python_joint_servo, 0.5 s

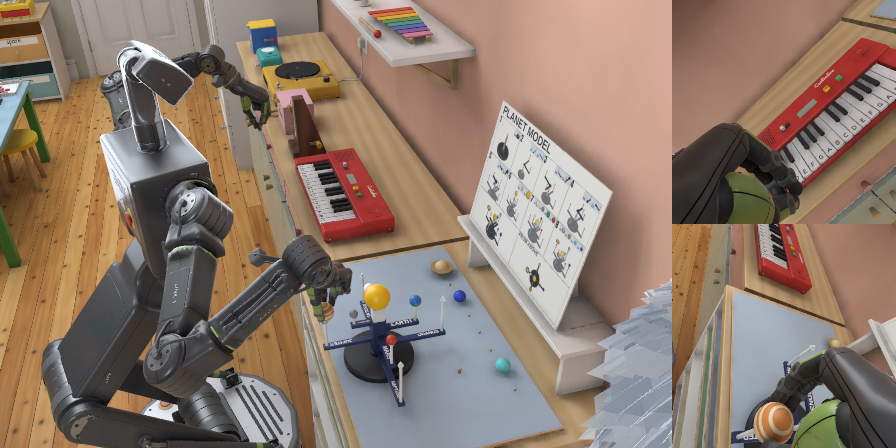R joints 125 132 -92 126 112 -97 -40, 188 -436 952, 0 0 -100, 73 69 0, 31, tips 14 22 124, 24 67 126, 6 67 125, -10 43 56, -22 42 51. L joints 131 86 -109 125 95 -71 16, 388 312 1015, 0 0 -100, -91 42 0, 0, tips 15 -43 124, 24 -51 125, 5 -51 125, -10 -41 61, -22 -40 55. Torso joints 344. Base. Camera -257 -1346 1802, 39 74 -54, 87 -50 -5
right.servo_j([2.190, 2.299, -1.614, 2.198, 1.961, -1.684, -0.704])
right.gripper.move(0.031)
right.move_thumb(0.014, 0.022, 0.124)
right.move_index(0.024, 0.067, 0.126)
right.move_middle(0.006, 0.067, 0.125)
right.move_ring(-0.010, 0.043, 0.056)
right.move_little(-0.022, 0.042, 0.051)
left.servo_j([2.292, 1.505, -1.911, 2.175, 1.660, -1.231, 0.271])
left.gripper.move(0.000)
left.move_thumb(0.015, -0.043, 0.124)
left.move_index(0.024, -0.051, 0.125)
left.move_middle(0.005, -0.051, 0.125)
left.move_ring(-0.010, -0.041, 0.061)
left.move_little(-0.022, -0.040, 0.055)
torso.move(0.344)
base.move(0.000, 0.000, 0.000)

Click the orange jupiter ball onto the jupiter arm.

right.servo_j([2.186, 2.288, -1.601, 2.195, 1.970, -1.690, -0.693])
right.gripper.move(0.016)
right.move_thumb(0.015, 0.036, 0.121)
right.move_index(0.023, 0.060, 0.124)
right.move_middle(0.006, 0.061, 0.123)
right.move_little(-0.021, 0.041, 0.051)
left.move_thumb(0.015, -0.045, 0.123)
left.move_index(0.024, -0.049, 0.125)
left.move_middle(0.006, -0.049, 0.124)
left.move_little(-0.021, -0.040, 0.054)
